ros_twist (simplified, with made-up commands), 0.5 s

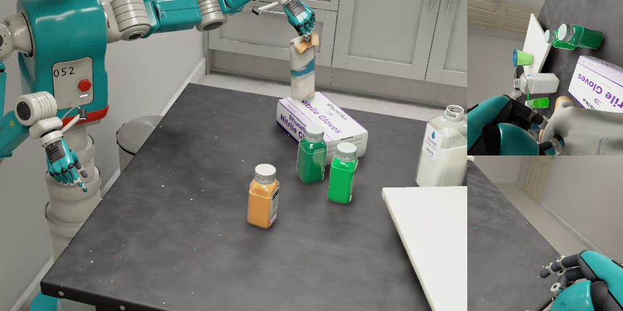R 377 -81 102, 17 47 -86, 94 -34 0, 24, tips 10 7 82, 10 54 83, 4 29 49, -6 27 43, -14 26 39. L 238 504 232, 1 44 -90, -100 3 0, 0, tips 10 -25 81, 11 -38 81, 5 -29 44, -6 -28 39, -14 -26 36. Camera 1472 -399 888, -72 43 -54, 49 87 3

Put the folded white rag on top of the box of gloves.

right_twist: {linear: {x: 0.000, y: 0.000, z: 0.000}, angular: {x: 0.00, y: 0.00, z: 0.00}}
right_gripper: {position: 0.025}
right_thumb: {thumb_x: 0.000, thumb_y: 0.000, thumb_z: 0.000}
right_index: {index_x: 0.000, index_y: 0.000, index_z: 0.000}
right_middle: {middle_x: 0.000, middle_y: 0.000, middle_z: 0.000}
right_ring: {ring_x: 0.000, ring_y: 0.000, ring_z: 0.000}
right_little: {little_x: 0.000, little_y: 0.000, little_z: 0.000}
left_twist: {linear: {x: 0.081, y: -0.001, z: -0.081}, angular: {x: 0.00, y: 0.00, z: 0.00}}
left_gripper: {position: 0.001}
left_thumb: {thumb_x: 0.000, thumb_y: 0.000, thumb_z: 0.000}
left_index: {index_x: 0.000, index_y: 0.000, index_z: 0.000}
left_middle: {middle_x: 0.000, middle_y: 0.000, middle_z: 0.000}
left_ring: {ring_x: 0.000, ring_y: 0.000, ring_z: 0.000}
left_little: {little_x: 0.000, little_y: 0.000, little_z: 0.000}
